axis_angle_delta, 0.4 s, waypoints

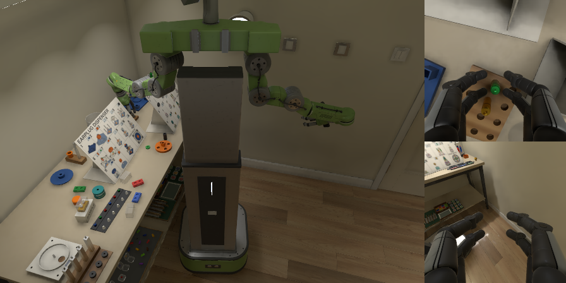R 264 -546 160, 67 51 -54, 60 -80 0, 40, tips 18 -28 147, 18 28 146, -18 28 146, -18 -28 147. L 427 545 73, 2 -21 -98, -99 -10 1, 28, tips 18 22 146, 18 -22 147, -18 -22 147, -18 22 147. Base. Camera -1130 -43 1150, 77 3 -64, 3 -100 -1

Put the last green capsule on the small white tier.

right position: 0.0 0.0 0.0; rotation: 0.04 1.00 -0.05 0.1; gripper: 4.0; thumb: 0.0 0.1 0.0; index: 0.0 0.0 0.0; middle: 0.0 0.0 0.0; ring: 0.0 0.0 -0.1
left position: -0.1 -0.1 -0.9; rotation: 0.78 -0.63 0.02 0.4; gripper: 2.8; thumb: 0.0 0.0 0.0; index: 0.0 0.0 0.0; ring: 0.0 0.0 0.0
base: 0.0 0.0 0.0
